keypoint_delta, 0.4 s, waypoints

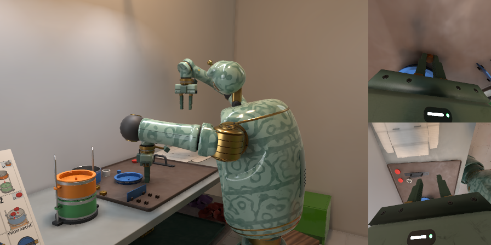R 12 154 1655, 1 100 0, 94 -1 -34, 36. L -156 442 1328, -1 100 0, -1 0 -100, 16. Base. Camera 462, 0 14 99, 100 -1 0

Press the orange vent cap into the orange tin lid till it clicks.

R500500500 L497473493500501516499501484 B500500500
